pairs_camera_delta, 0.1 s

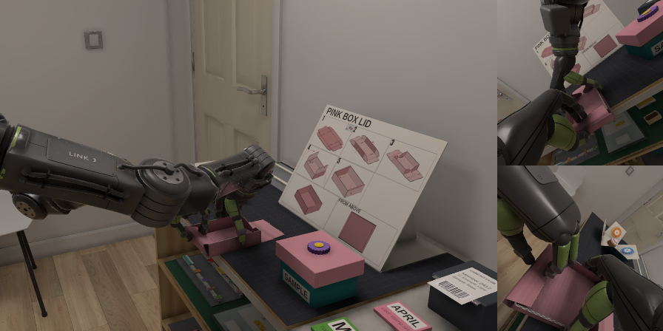R -44 151 1201, 1 94 34, -45 -30 84, 96, tips 16 -19 119, 21 104 124, 4 103 126, -13 104 122, -29 99 105. L -122 151 1153, 27 85 45, -82 45 -36, 20, tips 15 -29 125, 24 -64 125, 7 -64 126, -10 -40 66, -21 -39 60. Base. Camera 1362, 0 -95 -32

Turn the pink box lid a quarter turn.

R: position x=+0 y=+0 z=+0 rotation rx=-0.2 ry=+0.1 rz=+0.1 grip=-3 thumb thumb_x=+0 thumb_y=+5 thumb_z=+2 index index_x=+0 index_y=-4 index_z=+1 middle middle_x=+0 middle_y=-5 middle_z=+0 ring ring_x=+0 ring_y=-2 ring_z=+1 little little_x=+1 little_y=+0 little_z=+0 | L: position x=-1 y=+3 z=+2 rotation rx=+0.0 ry=-0.3 rz=+0.2 grip=-1 thumb thumb_x=+0 thumb_y=-1 thumb_z=-1 index index_x=+0 index_y=-1 index_z=+1 middle middle_x=+0 middle_y=-1 middle_z=+0 ring ring_x=+0 ring_y=+0 ring_z=+0 little little_x=+1 little_y=+0 little_z=+0 | base forward=+0 left=+0 turn_left=+0.0
